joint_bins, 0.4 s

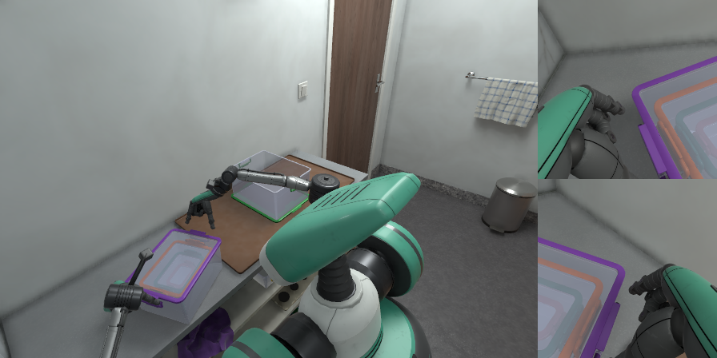R joints 102 29 -83 66 102 -56 17, 667 -38 165, -18 39 -90, 91 41 0, 66, tips 16 -10 124, 15 99 126, 7 44 74, -10 41 66, -22 39 60. L joints 59 74 -36 123 61 -72 77, 534 257 162, 17 -39 -91, -91 -41 0, 67, tips 15 9 124, 15 -101 125, 6 -43 74, -10 -40 66, -22 -39 59. Torso joints 195. Base. Camera -121 344 866, 61 -58 -54, -71 -70 -6

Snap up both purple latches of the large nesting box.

126 127 128 126 128 129 126 176 128 128 128 128 128 128 128 128 128 128 128 128 128 128 128 127 127 127 128 126 128 129 176 128 128 128 128 128 128 128 128 128 128 128 128 128 128 128 128 128 128 128
